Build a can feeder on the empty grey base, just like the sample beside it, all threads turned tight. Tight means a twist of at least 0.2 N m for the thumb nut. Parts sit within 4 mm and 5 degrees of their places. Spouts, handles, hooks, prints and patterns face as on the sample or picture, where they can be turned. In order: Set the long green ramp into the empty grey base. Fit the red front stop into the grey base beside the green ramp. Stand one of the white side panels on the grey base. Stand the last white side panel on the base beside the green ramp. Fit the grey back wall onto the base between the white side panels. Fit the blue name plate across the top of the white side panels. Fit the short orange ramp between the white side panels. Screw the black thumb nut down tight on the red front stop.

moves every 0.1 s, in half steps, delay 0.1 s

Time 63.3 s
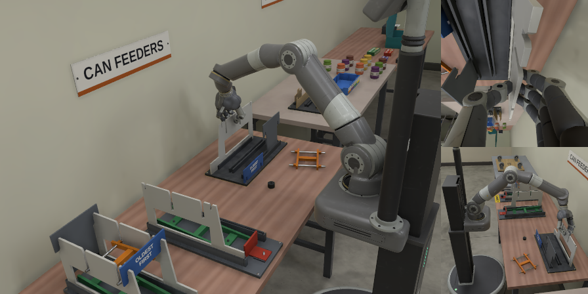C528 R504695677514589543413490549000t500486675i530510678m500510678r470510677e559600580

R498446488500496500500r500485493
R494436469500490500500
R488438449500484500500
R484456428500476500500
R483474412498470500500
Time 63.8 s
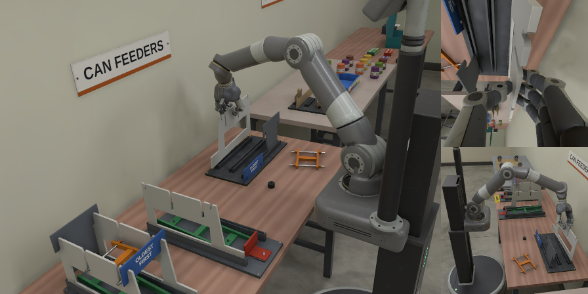C528 R502682671510589544410490542000t500486675i530510678m500510678r470510677e564593574

R482488404498468500500
R481492402498466500500
R479494400498466500500
R481492402498466498500
R481492402498466498500
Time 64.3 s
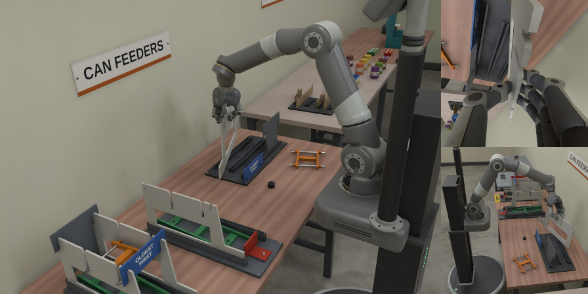C528 R496679645496590544401489512000t500486675i530510678m500510678r470510677e574582559

R481494402498466500500
R479494402498466500500
R479494400498468498500
R479494402498468498500
R482494404496466499500
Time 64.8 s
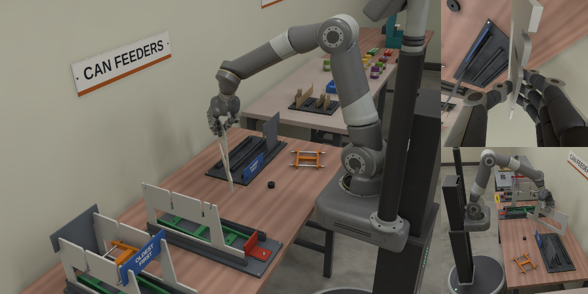C528 R490677617482590540403490480000t500486675i530510678m500510678r470510677e583576547

R482494404496466501500
R479494402498466500500
R479494402498466498500
R479494402498466498500
R480494404498466500500
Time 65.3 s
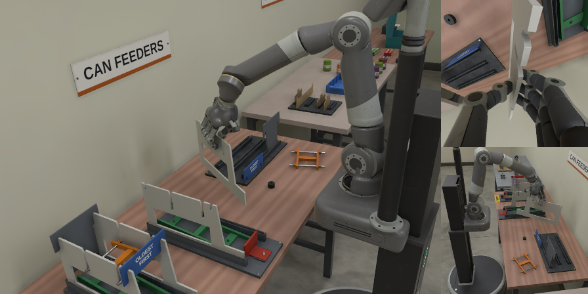C528 R484677590471591531414490449000t500486675i530510678m500510678r470510677e589574538

R479494402498466500500
R480492404498466498500
R480496404498466498500
R481502410498468498500
R482508416500470500500
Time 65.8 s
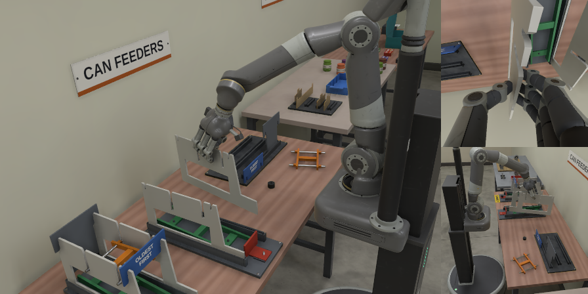C528 R478676563464591519435490424000t500486675i530510678m500510678r470510677e592573533

R486518436500476500500
R492524457498484500500
R496520480
R501510494498498500500
R502502498
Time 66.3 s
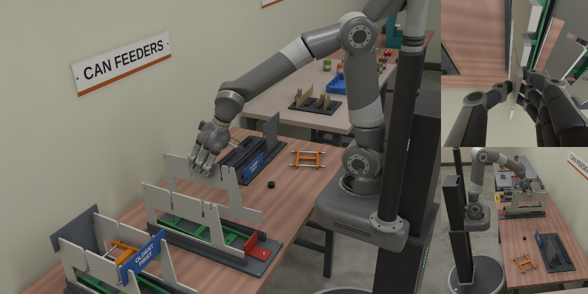C528 R475681547461591512450490414000t500486675i530510678m500510678r470510677e590573533

hold
hold
hold
R500498502
R500502502
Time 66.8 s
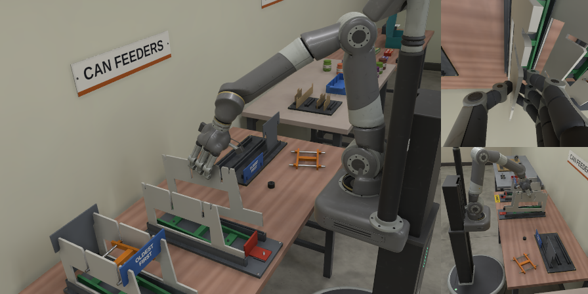C528 R475681547461591511451490414000t500486675i530510678m500510678r470510677e590573533

R502508502498498500500
R502512502
R502514502
R500516500
R500516500
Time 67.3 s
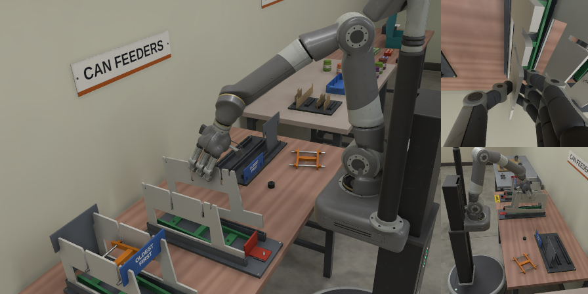C528 R475684547461591510452489413000t500486675i530510678m500510678r470510677e589573534

R498514502
R498508502
R500504500
R500500500
hold
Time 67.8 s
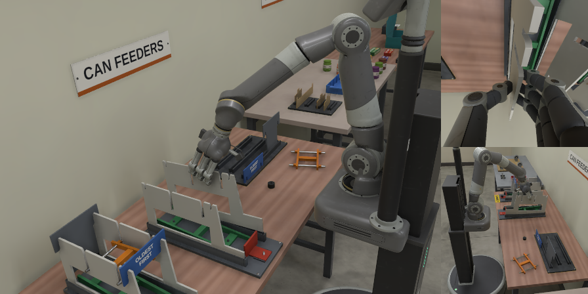C528 R474688548461592510452489413000t500486675i530510678m500510678r470510677e586574536

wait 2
R500500500i500484492
R502502500500500502500
R504506499503500504500
R506510497503500504500
R506514497503500506500
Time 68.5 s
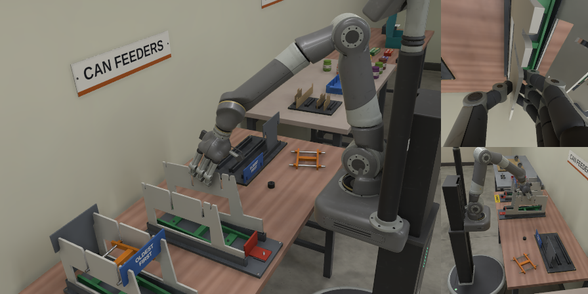C528 R474689548460591510452489413000t500486675i530509677m500509678r470510677e586574536

R507516497503500506500
R507514497
R506514497
R504512497502500502500
R502506498
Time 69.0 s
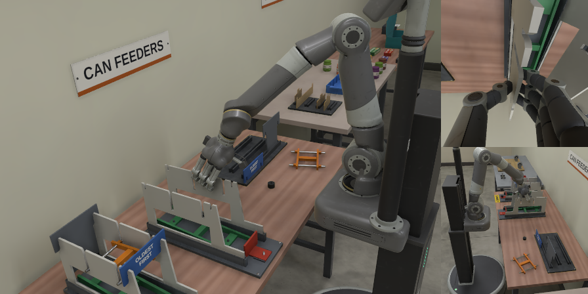C528 R476694547457590512452489413000t500486675i530509677m500510678r470510677e586574535

R500502500
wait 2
Rt500514494i500492497m500492497r500492497
Rt500501500i500499500m500499500r500499500
R498496502t500499500i500501500m500501500r500501500
R498488502t500498500i500503500m500503500r500503500
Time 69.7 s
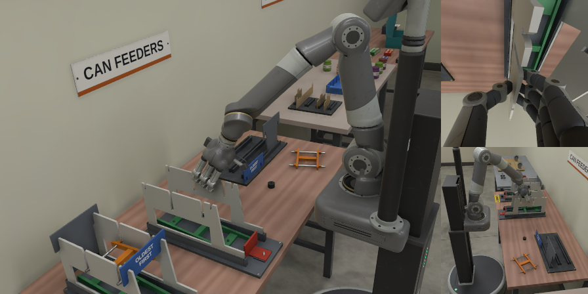C528 R476694546457589513452490413002t500485675i530510678m500510678r470510678e586574535

R500466502t500497499i500503499m500504499r500504499
R503442504t500492500i500509500m500510500r500509500
R506424509498504498500t500489500i500512500m500512500r500512500
R510414519497506496500t500492500
R517414534497512494500
